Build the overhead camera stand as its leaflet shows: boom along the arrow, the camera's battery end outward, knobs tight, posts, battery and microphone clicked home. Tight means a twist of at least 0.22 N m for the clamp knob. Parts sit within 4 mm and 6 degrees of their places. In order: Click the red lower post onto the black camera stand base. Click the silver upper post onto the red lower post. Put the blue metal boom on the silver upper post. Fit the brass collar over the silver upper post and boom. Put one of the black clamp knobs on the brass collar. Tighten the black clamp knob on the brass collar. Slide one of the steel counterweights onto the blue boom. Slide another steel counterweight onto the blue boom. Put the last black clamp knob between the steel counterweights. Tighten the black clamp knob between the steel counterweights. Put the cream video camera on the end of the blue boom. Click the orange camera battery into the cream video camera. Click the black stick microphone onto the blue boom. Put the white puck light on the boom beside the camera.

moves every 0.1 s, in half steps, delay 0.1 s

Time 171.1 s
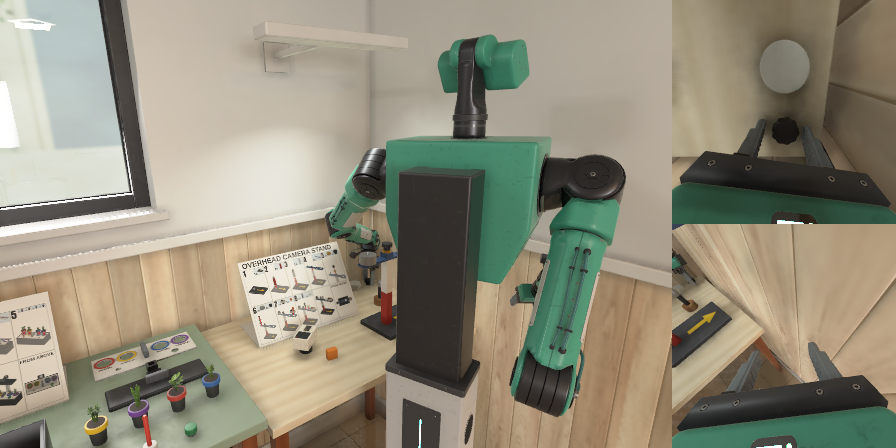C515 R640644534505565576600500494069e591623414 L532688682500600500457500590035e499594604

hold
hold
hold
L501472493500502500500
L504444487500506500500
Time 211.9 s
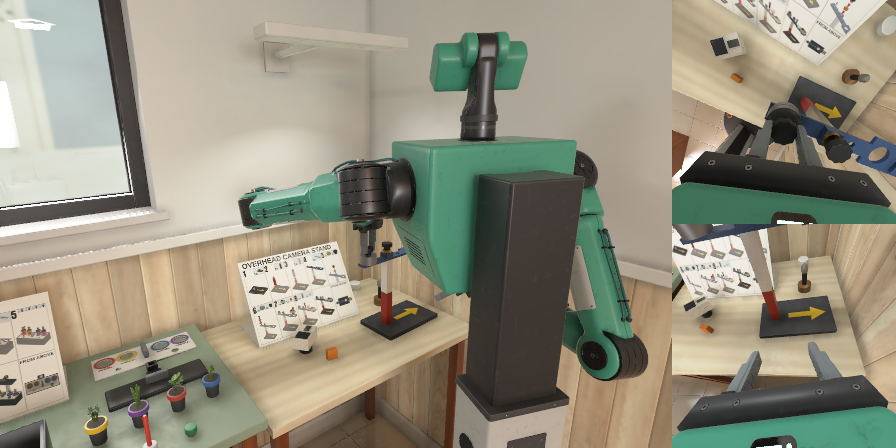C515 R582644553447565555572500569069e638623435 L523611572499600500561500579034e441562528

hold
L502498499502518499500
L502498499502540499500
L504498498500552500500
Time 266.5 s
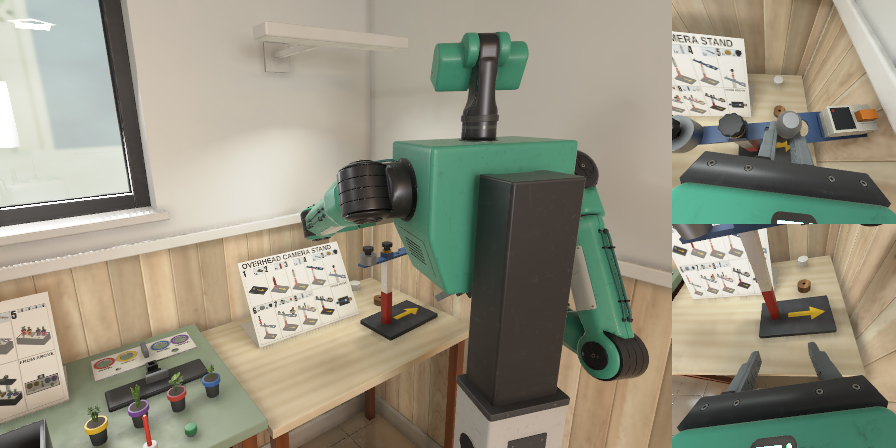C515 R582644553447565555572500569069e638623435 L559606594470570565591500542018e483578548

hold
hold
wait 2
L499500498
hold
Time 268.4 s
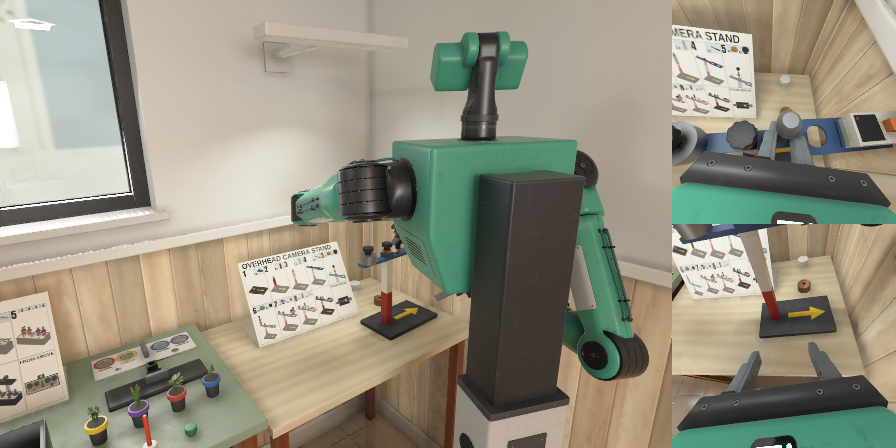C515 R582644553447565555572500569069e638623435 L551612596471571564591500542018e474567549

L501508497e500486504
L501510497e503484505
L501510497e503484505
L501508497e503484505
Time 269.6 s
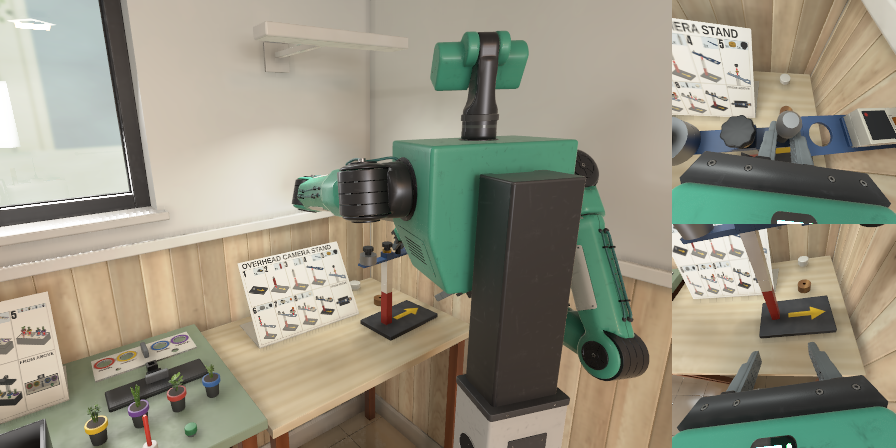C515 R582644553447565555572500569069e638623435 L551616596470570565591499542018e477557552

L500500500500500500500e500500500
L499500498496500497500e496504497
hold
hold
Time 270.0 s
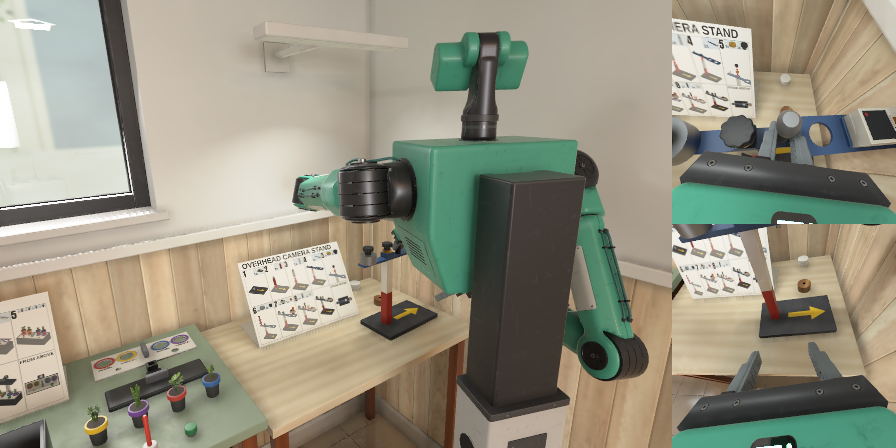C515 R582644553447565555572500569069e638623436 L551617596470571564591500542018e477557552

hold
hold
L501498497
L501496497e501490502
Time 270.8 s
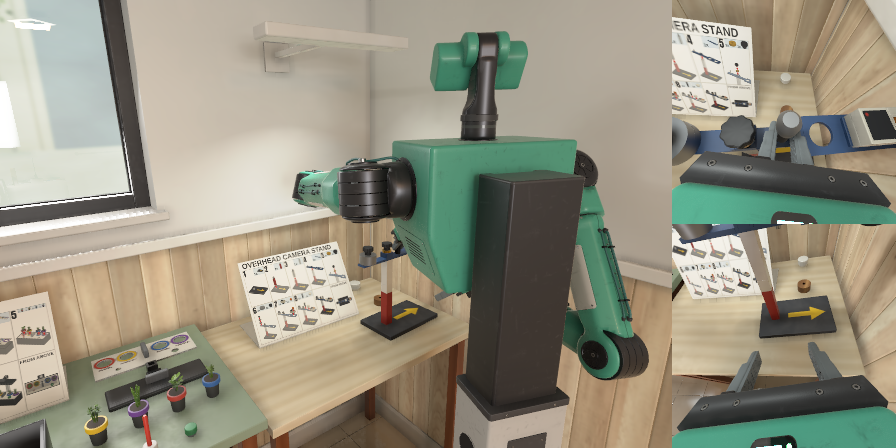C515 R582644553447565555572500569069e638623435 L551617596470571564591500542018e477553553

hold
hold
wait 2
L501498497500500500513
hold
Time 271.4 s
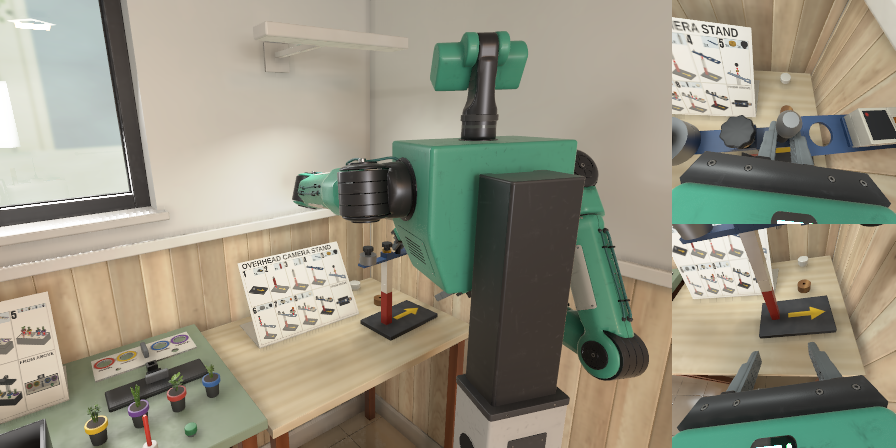C515 R582644553447565555572500569069e638623435 L551617596470571564591500542018e477555553

hold
hold
L500498496
R489504492500494500500 L507484483e505474506
R475512481500484500500 L516462465e515450512
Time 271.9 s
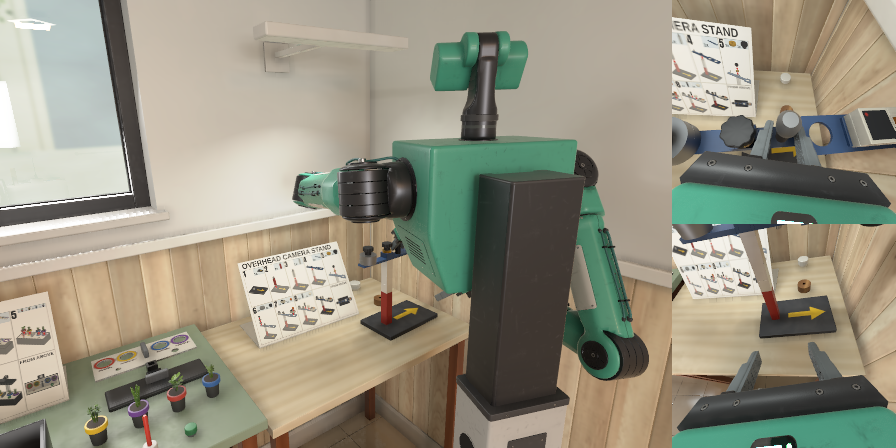C515 R582644553447565554572500570069e639623436 L551616596470571564591500542031e477553553

R463520472500474500500 L520438452499500498500e518426513
R452528464500466500500 L517420442497500499500e514418511
R446530460502462499500 L509406442e506402504
R443528459500462500500 L495400446497502499540e496400493
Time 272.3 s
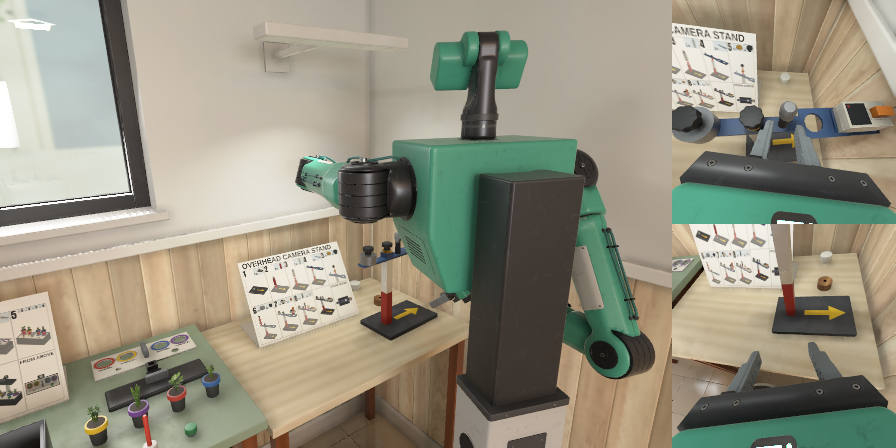C515 R573649547437565542556500583069e648625441 L554602585471571564591499542031e481535555

R442524458501462502500 L486396451495502498540e486390482
R442522453501460502500 L481396454495500498530e480394474
R443518450500460500500 L478394457495500498500e476386463
R445514449500462500500 L476394458495500498500e470394455
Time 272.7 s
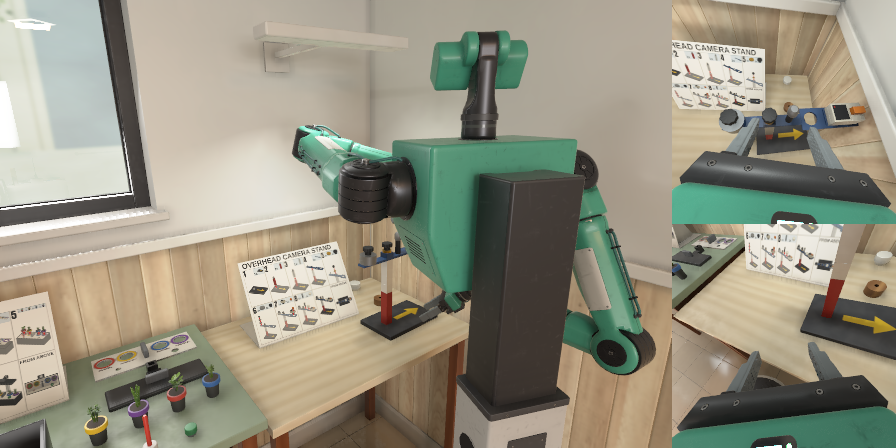C515 R562654539428564525533500594069e653628448 L552583576472573562591500541072e478518552

R444512448501462502500 L476394458496500497500e463418454
R445516445501462502500 L475396459496502497500e460428448
R445518445500462500500 L473396460495502498500e462414434
R446518442500462500500 L473394460495500498500e460422431
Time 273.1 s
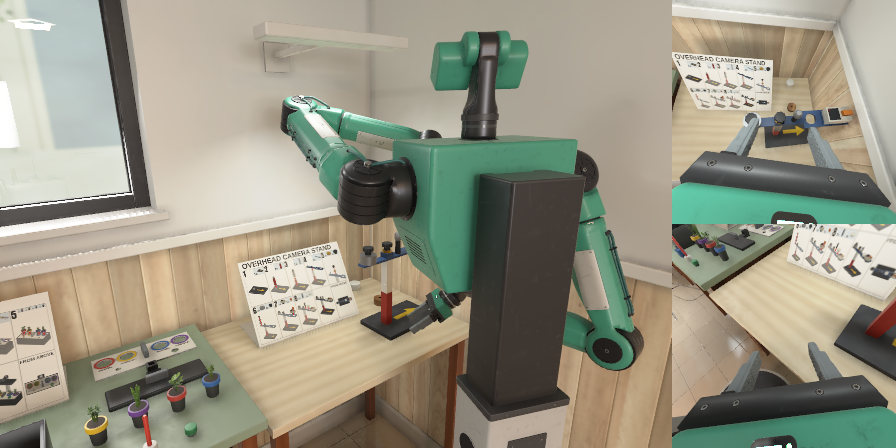C515 R550658528423564504505500600069e655631458 L547561568474575560592499540072e471498542

R449520440500462500500 L473394460495500498500e458444436
R449524440500462500500 L472394463495502498500e456458440
R449526440500460500500 L472396463495502498500e462446425
R452526441500462500500 L472396463495500498500e467444418
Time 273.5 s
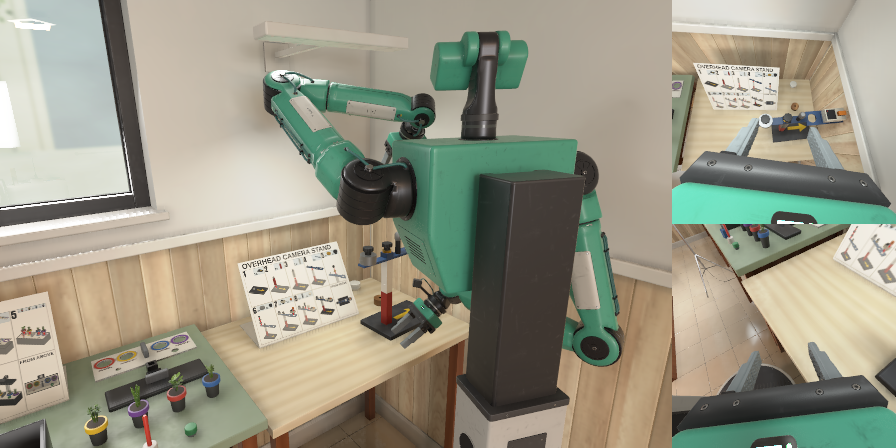C515 R537664514426564480473500596069e650635470 L540536559476578557592500539072e460481523

R460522448499468498500 L474396462496500497500e469458426
R470516459499476498500 L476396461496502497500e472468431
R482510478500486500500 L474396462496502500500e478462421
L474398462496500500500e483460419
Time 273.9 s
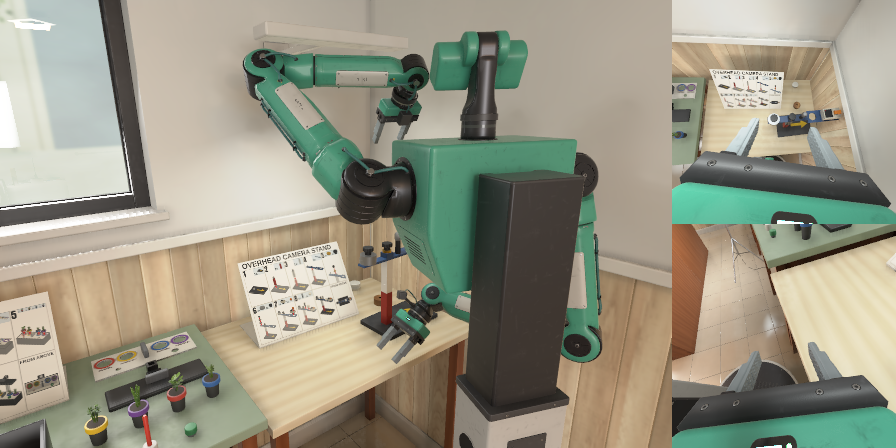C515 R529668504432564464453500588069e644637476 L534514551478581555592499538072e453471506

R501498497500498500500 L479406463495500498500e488464423
L484420468e492476441
L490448480e495488469
L497480495500500500500
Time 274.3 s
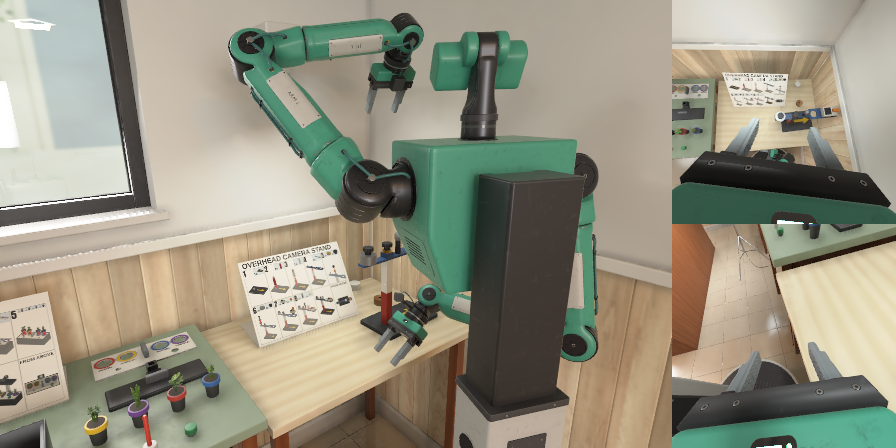C515 R528668504433564463452500588069e644638476 L529495544479582553593499538072e452466493

hold
R503500501 L502500499
hold
hold
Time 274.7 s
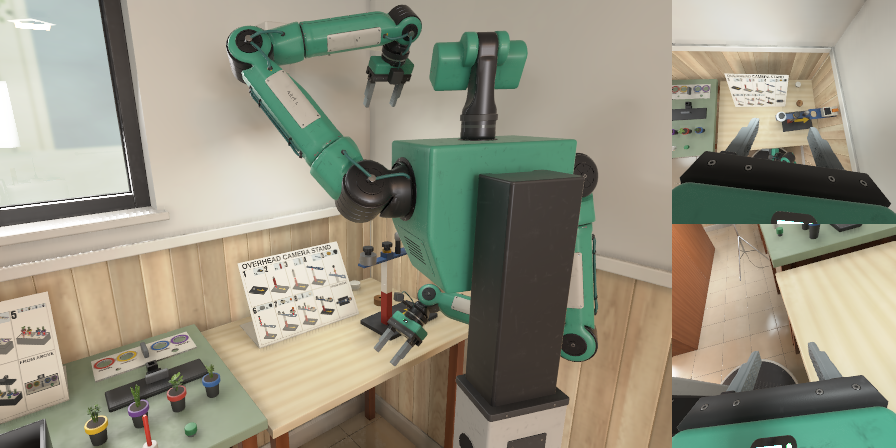C515 R528669504433564463452500588069e644637476 L529494544479583552593500538072e451466493

L504498495
R504498498 L505498497
L505498497
hold
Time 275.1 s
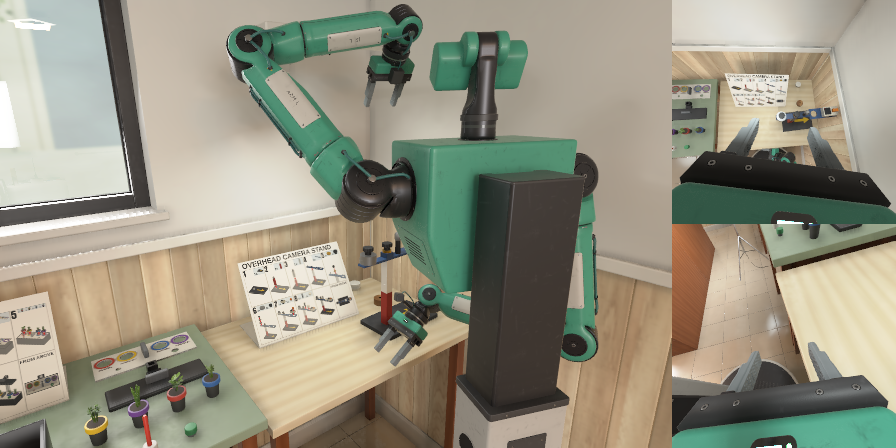C515 R529668504433564463452500588069e644637476 L529494544479582553593500538072e452466493

R502500499
hold
Le501496493
R502498499 Le504486473
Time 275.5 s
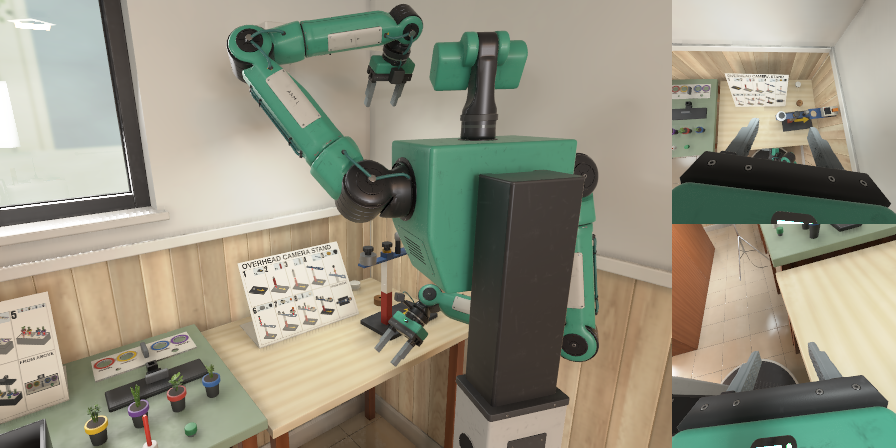C515 R529669504433564463452500588069e644637476 L529494544479582552593500538072e452465493

Le509476455
Le511472447
L504498495e515472445
Le517472444
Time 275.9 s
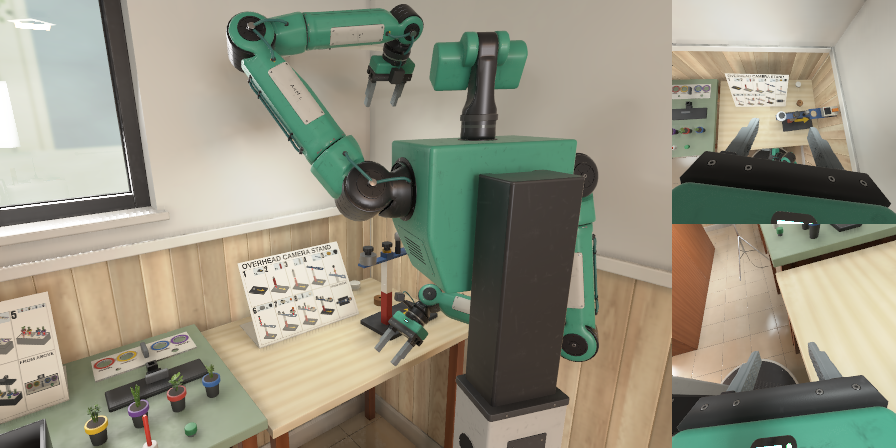C515 R529668504433564463452500588069e644637476 L529494544479582552592500538072e454460482

Le516480456
hold
hold
L502498499
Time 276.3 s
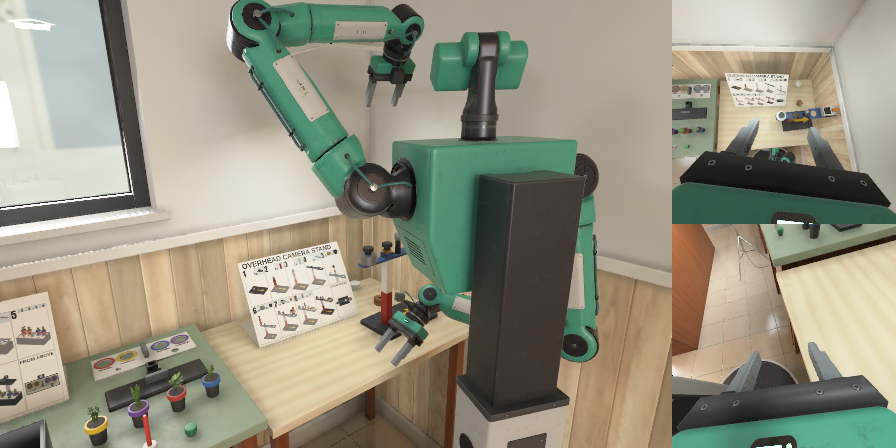C515 R529668504433564463452500588069e644638476 L529494544479582553592500538072e456457476

hold
hold
R501496497 L503496496
R501488497e499488498 L503488496e500488500
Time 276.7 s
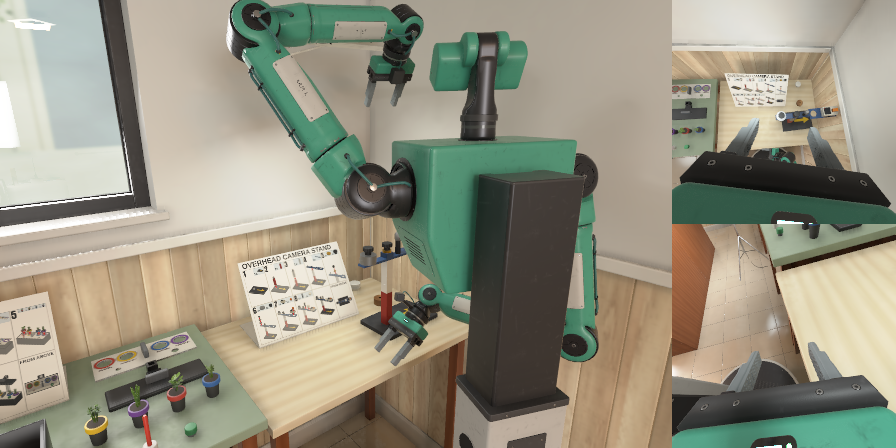C515 R529668504433564463452500588069e644638476 L529494544479582553592500538072e456457476

R502476499e499474498 L504474498e500474500
R502462499e500462500 L504462498e500462500
R502452499e501458502 L503452496e500458500
R502446499e500456500 L503444496e500456500
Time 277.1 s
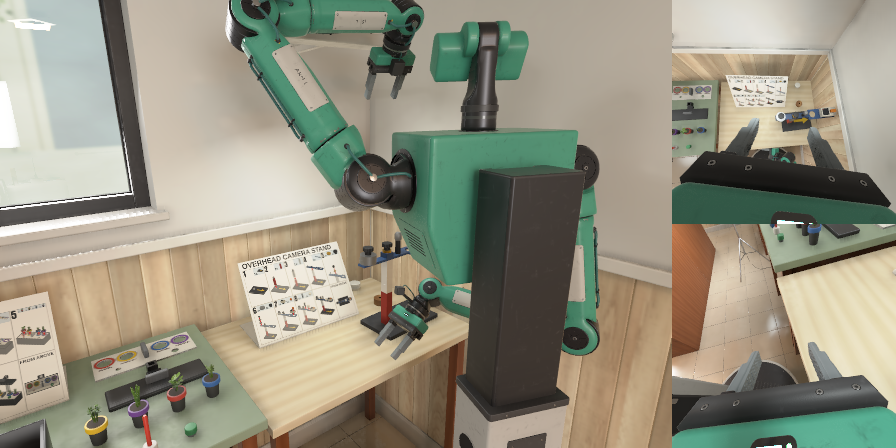C515 R529661504433564463452500588069e644630476 L529486544479582553592500538072e456450476

R502452499e500458500 L503450496e500458500
R501458497e500460500 L504458498e500460500
R502458499e501460502 L504460498e500460500
R502458499e500458500 L504460498e498460501
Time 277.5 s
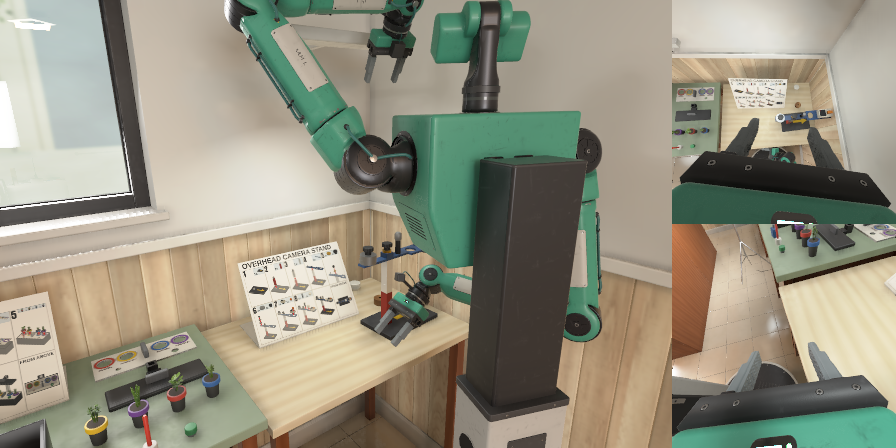C515 R529652504433564463452500588069e644624476 L529477544479582553592500538072e457443476

R502458499e500458500 L503458496e498460501
R501460497e500458500 L503458496e498460501
R502458499e501458502 L503456496e498460501
R502456499e501458502 L501456497e500458500
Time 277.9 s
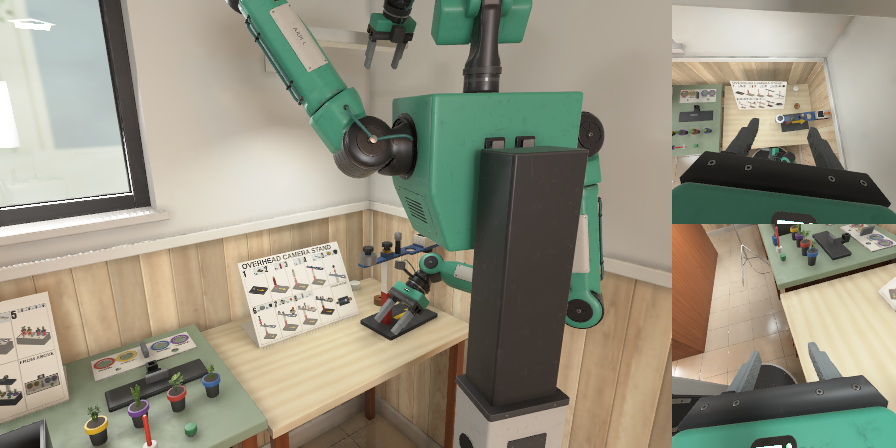C515 R529643504433564463452500588069e644615476 L529468544479582553592500538072e457434476

R502458499e500458500 L502460499e498458501
R501468497e502458499 L504470498e499460503
R501482497e502472499 L504482498e499472503
hold
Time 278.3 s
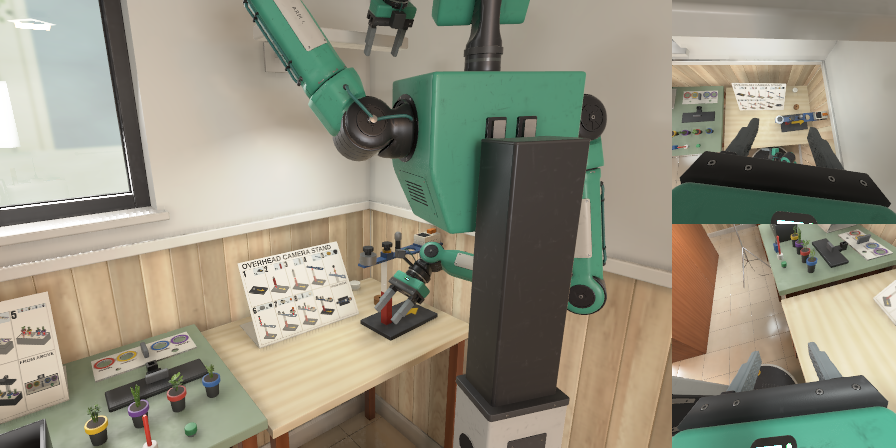C515 R529635504433564463452500588069e644604476 L529461544479582553592500538072e456423476

hold
hold
L503496496
hold
B501500496
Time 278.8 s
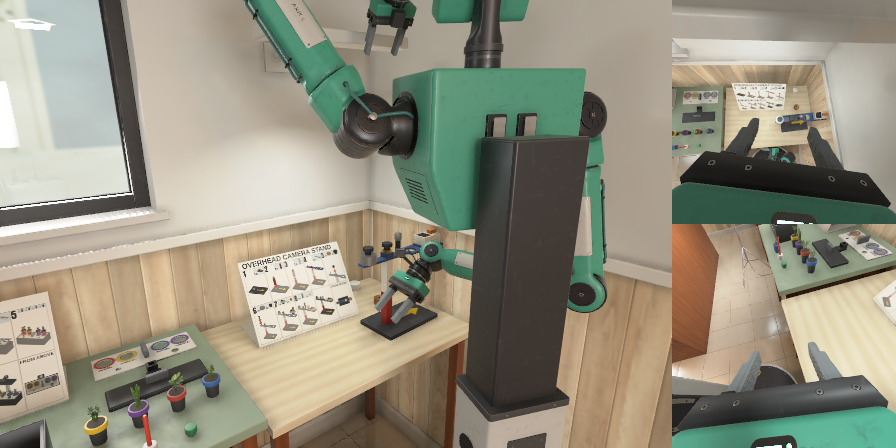C515 R529635504433564463452500588069e644604476 L529460544479582553592500538072e456423476

B503500487
B505500481
B504500486
B502500494
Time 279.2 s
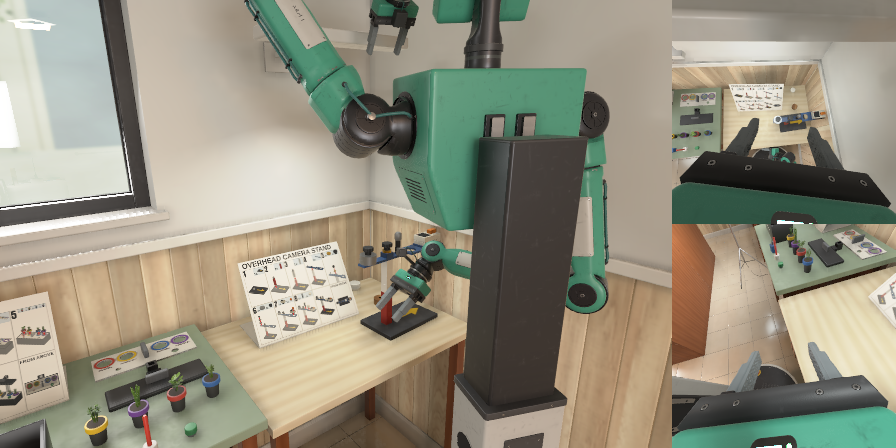C515 R530635506432564465455500589069e644604475 L532460546481582553594499535072e457424481

R503498496 B501500498
B501500497
B501500496
B501500494
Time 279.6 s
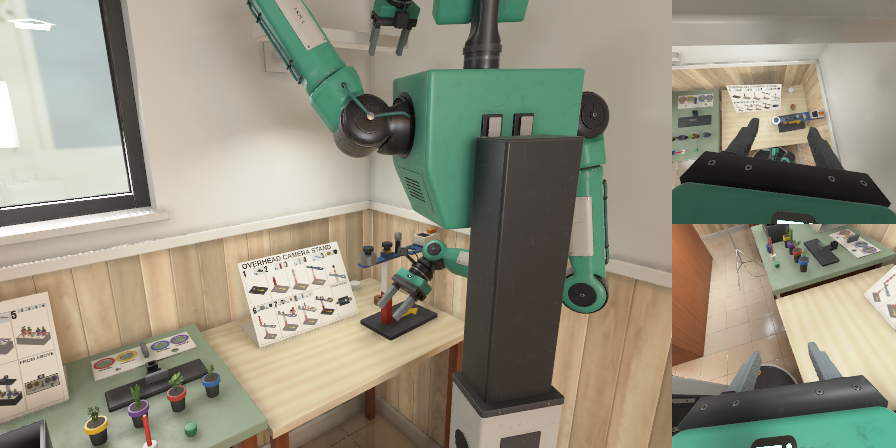C515 R531635508431564466456500590069e645604474 L533460547481582554594500534072e457423484

B502500492
B503500491
B503500490
B503500489
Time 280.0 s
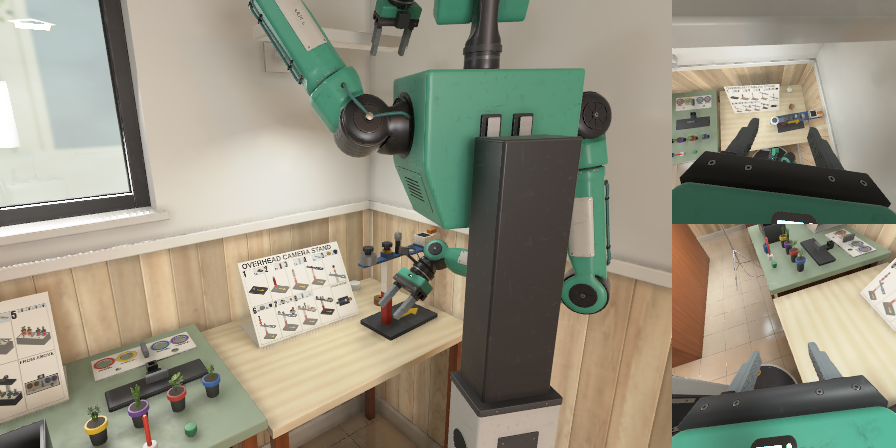C515 R532635510431564468458500591069e645604474 L534460550482582554595500532072e457424487

B503499487
B503499486
B504500485
B504500485
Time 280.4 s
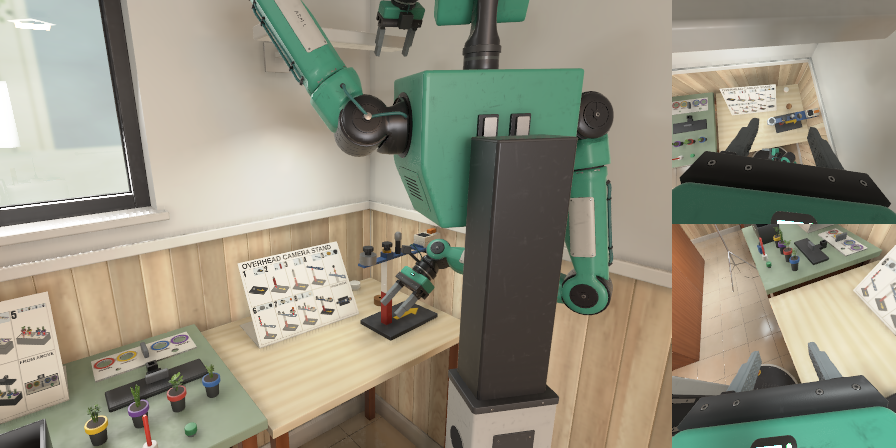C515 R533635513429564470462500592069e645604472 L538460552484582555596500528072e458423493

B504500484
B505500483
B505500483
B505500483
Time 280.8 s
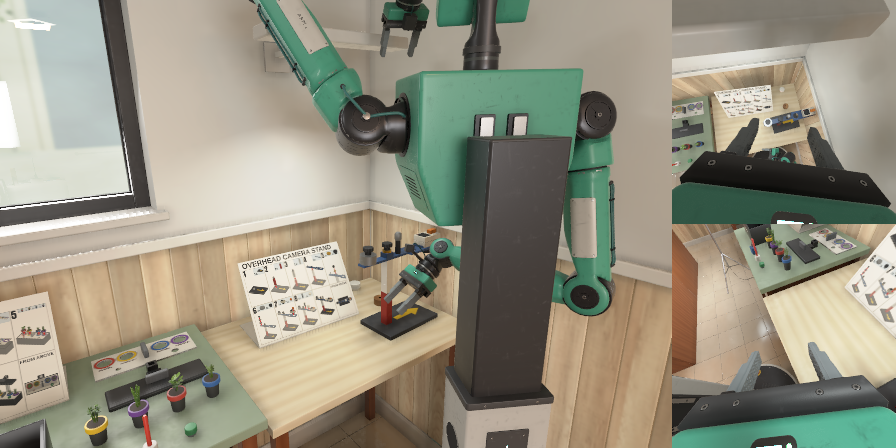C515 R536635517428564474466500594069e645604471 L542460556487582555597500523072e460423500

B504500482
B504500482
B505500482
B505500483
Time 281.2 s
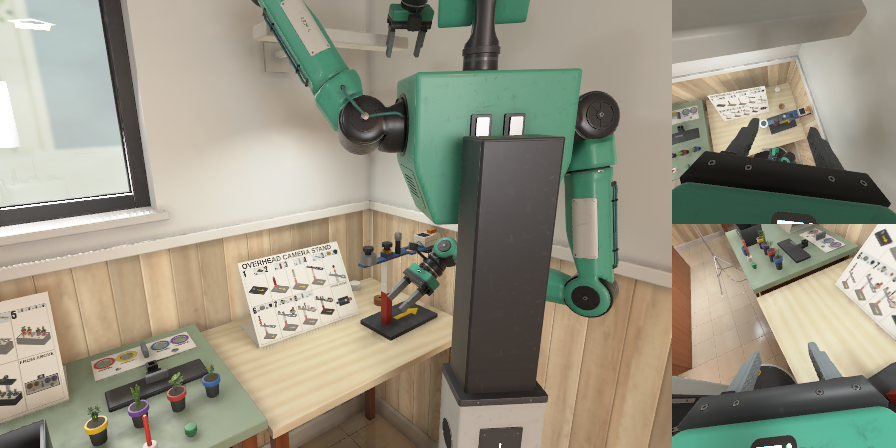C515 R539635521427564478472500596069e646604469 L548460560490582556598500517072e462423510

B505499483
B504499483
B504500484
B504500485
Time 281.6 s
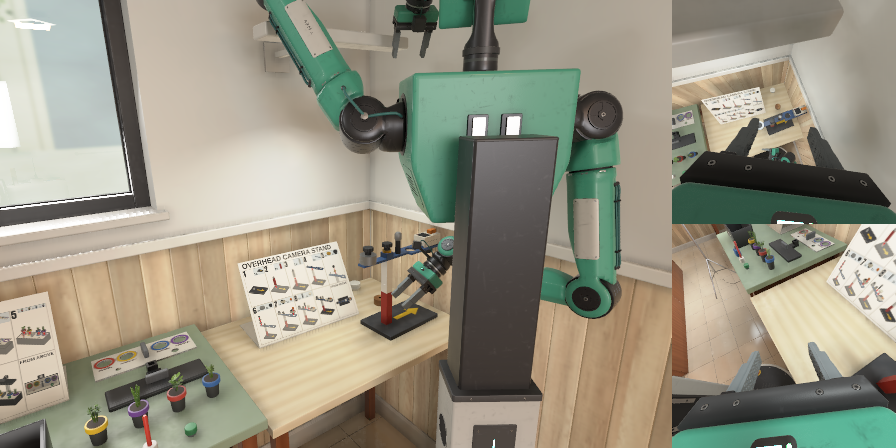C515 R542635525426564482476500597069e646604468 L552460563493582556599500513072e464423516

B504500486
B504500487
B503500488
B503500489
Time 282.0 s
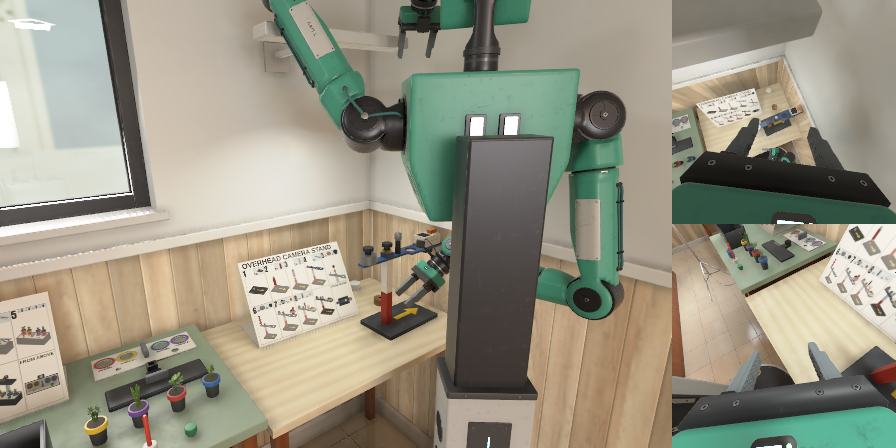C515 R544635528425564485481500598069e646604466 L557460566496582557600500508072e467423524

B503500490
B502500491
B501500493
B501500494
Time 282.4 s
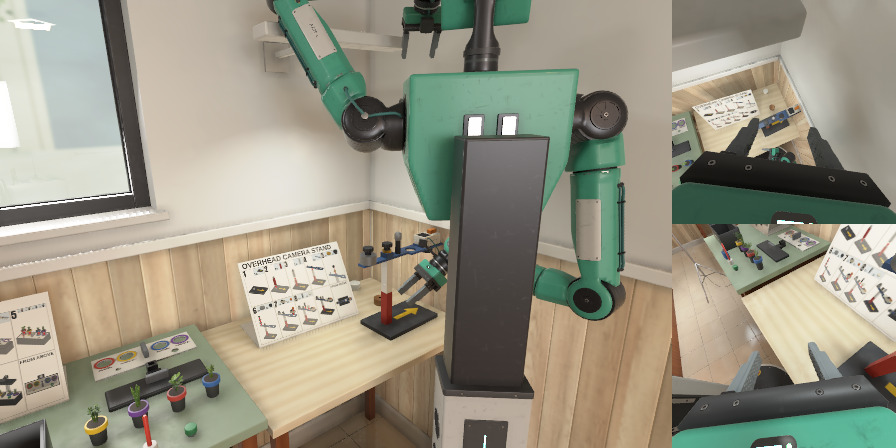C515 R546635530424564487484500599069e646604465 L560460568497582557600500505072e469423528

B502500496
B501500498
hold
hold
